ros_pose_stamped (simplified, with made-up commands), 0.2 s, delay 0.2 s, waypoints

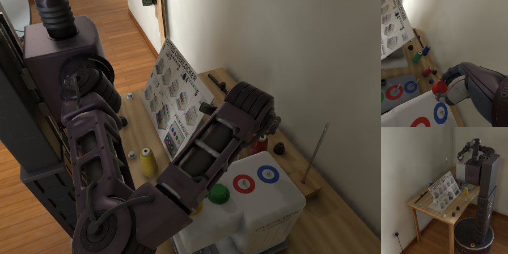R 368 -328 321, 2 1 -100, 83 56 2, 23, tips 13 22 104, 20 59 105, 5 56 105, -9 35 47, -18 35 43. Base. Camera 98 -644 769, 26 65 -72, 92 -39 -2
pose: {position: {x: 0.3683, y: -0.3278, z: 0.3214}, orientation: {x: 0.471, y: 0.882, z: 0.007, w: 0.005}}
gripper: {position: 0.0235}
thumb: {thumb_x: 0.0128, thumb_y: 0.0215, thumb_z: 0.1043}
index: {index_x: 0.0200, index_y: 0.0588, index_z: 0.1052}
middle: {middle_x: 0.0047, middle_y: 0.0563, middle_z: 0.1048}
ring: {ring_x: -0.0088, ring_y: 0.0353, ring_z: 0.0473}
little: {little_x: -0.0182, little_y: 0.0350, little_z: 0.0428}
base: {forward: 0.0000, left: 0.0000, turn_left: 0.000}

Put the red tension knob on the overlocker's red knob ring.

pose: {position: {x: 0.3249, y: -0.3837, z: 0.3019}, orientation: {x: 0.365, y: 0.931, z: 0.008, w: 0.001}}
gripper: {position: 0.0098}
thumb: {thumb_x: 0.0128, thumb_y: 0.0385, thumb_z: 0.0993}
index: {index_x: 0.0189, index_y: 0.0497, index_z: 0.1032}
middle: {middle_x: 0.0044, middle_y: 0.0489, middle_z: 0.1021}
ring: {ring_x: -0.0089, ring_y: 0.0355, ring_z: 0.0472}
little: {little_x: -0.0177, little_y: 0.0342, little_z: 0.0434}
base: {forward: -0.0001, left: 0.0002, turn_left: 0.000}
